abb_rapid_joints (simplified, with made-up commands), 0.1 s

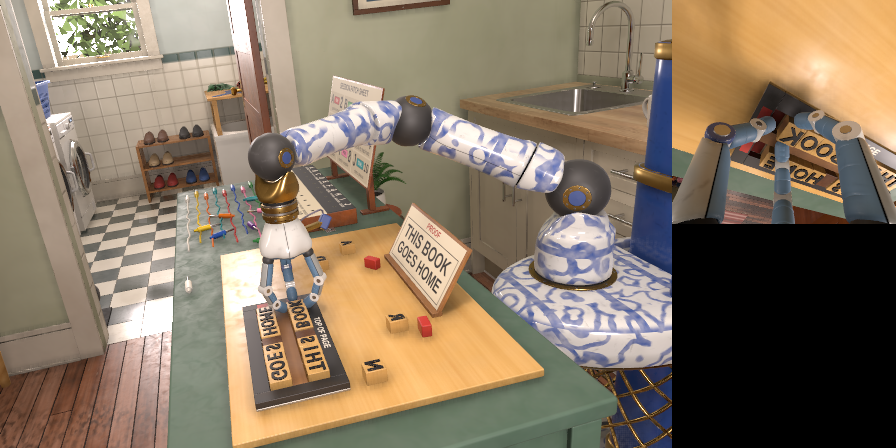R joints 35 65 79 74 -60 87 -55, 590 24 40, 0 3 -100, -2 100 3, 28, tips 0 -19 145, 21 10 146, -21 9 146. Torso joints 413. Base. Camera 645 862 480, -16 -92 -35, -97 21 -11
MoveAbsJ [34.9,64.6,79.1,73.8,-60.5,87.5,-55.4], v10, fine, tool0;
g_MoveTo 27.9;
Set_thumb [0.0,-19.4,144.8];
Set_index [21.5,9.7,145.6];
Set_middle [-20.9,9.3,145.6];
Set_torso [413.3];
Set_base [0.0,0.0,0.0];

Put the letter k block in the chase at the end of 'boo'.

MoveAbsJ [34.9,64.5,79.2,73.9,-60.4,87.5,-55.4], v10, fine, tool0;
g_MoveTo 35.8;
Set_thumb [0.0,-27.6,146.3];
Set_index [23.5,13.7,146.1];
Set_middle [-23.4,13.8,146.1];
Set_base [-0.1,-0.1,0.0];
